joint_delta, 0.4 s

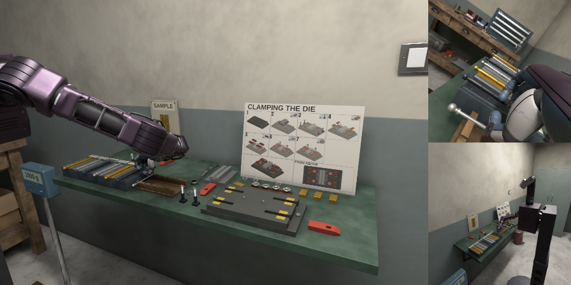R joints 39 49 -60 72 131 -69 -91, 426 -162 63, -15 43 -89, 8 90 42, 8, tips 14 24 91, 15 54 92, 5 36 62, -8 34 55, -18 32 49. Torso joints 781. Base. Camera -344 -832 469, 87 40 -29, 40 -92 -5

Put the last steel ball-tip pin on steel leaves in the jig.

R491477500459496489471501t500500500i500500500m500500500r500500500l500500499 B500500500
